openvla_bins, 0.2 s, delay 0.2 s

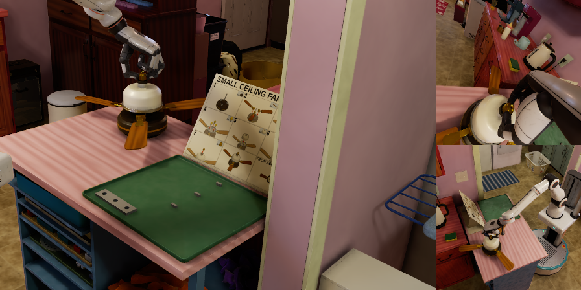R -252 -218 1803, -6 90 43, 97 -4 22, 9, tips 25 45 154, 25 87 156, 9 63 89, -14 60 80, -31 60 72. Base. Camera 765, 6 -90 -42

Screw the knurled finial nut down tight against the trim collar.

127 128 128 125 187 155 0 128 128 128 128 128 128 128 128 128 128 128 128 128 128 128 128 128 128
